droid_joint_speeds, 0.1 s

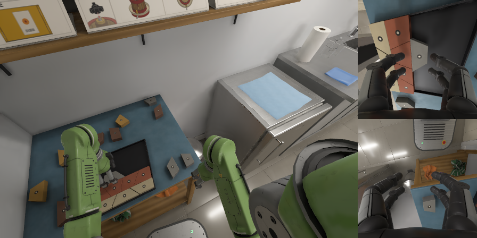R joints -2 -60 63 111 117 151 30, 274 -190 66, 0 0 -100, 0 100 0, 60, tips 18 -38 146, 18 38 147, -18 38 147, -18 -38 147. L joints 0 -39 87 61 120 149 -53, 402 194 69, -9 -1 -100, 99 13 -9, 52, tips 19 34 147, 18 -34 146, -18 -34 147, -18 34 147. Torso joints 791. Base. Camera 104 -21 731, 59 -17 -79, -28 -96 0

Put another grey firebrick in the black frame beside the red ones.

[0.01, 0.02, -0.03, -0.02, 0.05, -0.06, 0.04, 0.53, 0.000, 0.000, 0.000, 0.000, 0.000, 0.000, 0.000, 0.000, 0.000, 0.000, 0.000, 0.000, -0.73, -0.13, -0.01, 0.16, 0.11, -0.24, -0.26, 0.58, 0.000, 0.000, 0.000, 0.000, 0.000, 0.000, 0.000, 0.000, 0.000, 0.000, 0.000, 0.000, 0.011, 0.000, 0.000, 0.00]
